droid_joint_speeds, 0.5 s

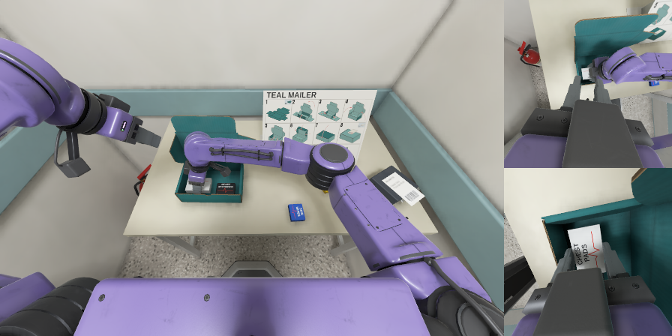R joints 84 -8 86 72 -68 -84 15, 437 199 57, 1 26 -97, 100 -1 0, 54. L joints 124 80 93 133 -42 -109 73, 407 247 321, 46 -15 -88, -31 -95 1, 28. Torso joints 703. Base. Head 0 55. Camera 122 0 608, 57 0 -82, 0 -100 0

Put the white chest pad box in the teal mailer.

[-0.09, -0.02, -0.05, -0.06, -0.09, 0.07, -0.06, 0.27, 0.00, 0.00, 0.00, 0.00, 0.00, 0.00, 0.00, 0.70, 0.001, 0.000, 0.000, 0.000, 0.00, 0.00]
